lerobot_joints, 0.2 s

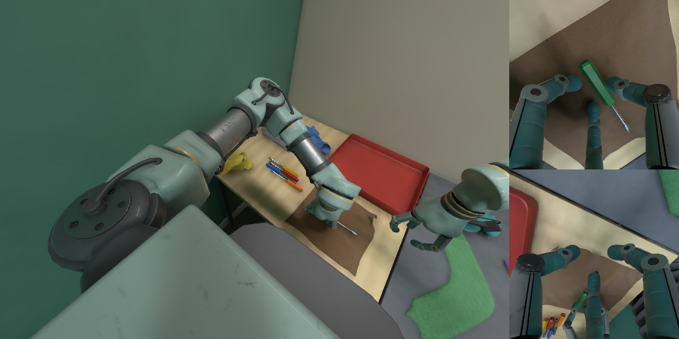R joints 99 36 -111 104 -112 86 50, 493 -177 105, 0 0 -100, -99 16 0, 40, tips 0 -28 147, 24 14 147, -24 14 146. L joints 90 16 -116 117 -145 84 84, 442 34 26, 29 -1 -96, 96 -3 29, 37, tips 0 26 146, 23 -13 146, -23 -13 147. Torso joints 360. Base. Camera 86 48 590, 49 41 -77, 64 -77 0
{"right_j1.pos": 99.4, "right_j2.pos": 35.6, "right_j3.pos": -111.4, "right_j4.pos": 103.6, "right_j5.pos": -111.7, "right_j6.pos": 86.5, "right_j7.pos": 50.0, "right_grip.pos": 28, "right_thumb_x.pos": 0.0, "right_thumb_y.pos": -28.3, "right_thumb_z.pos": 147.0, "right_index_x.pos": 24.2, "right_index_y.pos": 13.7, "right_index_z.pos": 146.8, "right_middle_x.pos": -23.7, "right_middle_y.pos": 13.6, "right_middle_z.pos": 146.5, "left_j1.pos": 89.9, "left_j2.pos": 15.9, "left_j3.pos": -116.3, "left_j4.pos": 116.8, "left_j5.pos": -145.1, "left_j6.pos": 84.2, "left_j7.pos": 83.9, "left_grip.pos": 26, "left_thumb_x.pos": 0.0, "left_thumb_y.pos": 26.2, "left_thumb_z.pos": 146.2, "left_index_x.pos": 22.8, "left_index_y.pos": -13.1, "left_index_z.pos": 146.5, "left_middle_x.pos": -22.8, "left_middle_y.pos": -13.4, "left_middle_z.pos": 146.6, "t1.pos": 360.2, "forward.pos": 0.0, "left.pos": 0.0, "turn_left.pos": 0.0}

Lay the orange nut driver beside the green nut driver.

{"right_j1.pos": 99.4, "right_j2.pos": 35.6, "right_j3.pos": -111.4, "right_j4.pos": 103.6, "right_j5.pos": -111.7, "right_j6.pos": 86.5, "right_j7.pos": 50.0, "right_grip.pos": 28, "right_thumb_x.pos": 0.0, "right_thumb_y.pos": -28.4, "right_thumb_z.pos": 147.0, "right_index_x.pos": 24.3, "right_index_y.pos": 13.6, "right_index_z.pos": 146.7, "right_middle_x.pos": -24.5, "right_middle_y.pos": 14.3, "right_middle_z.pos": 147.3, "left_j1.pos": 92.1, "left_j2.pos": 17.7, "left_j3.pos": -115.4, "left_j4.pos": 119.6, "left_j5.pos": -143.7, "left_j6.pos": 85.2, "left_j7.pos": 83.3, "left_grip.pos": 26, "left_thumb_x.pos": 0.0, "left_thumb_y.pos": 26.1, "left_thumb_z.pos": 146.5, "left_index_x.pos": 23.3, "left_index_y.pos": -13.6, "left_index_z.pos": 146.4, "left_middle_x.pos": -22.7, "left_middle_y.pos": -13.4, "left_middle_z.pos": 146.6, "t1.pos": 360.2, "forward.pos": 0.1, "left.pos": 0.1, "turn_left.pos": 0.0}
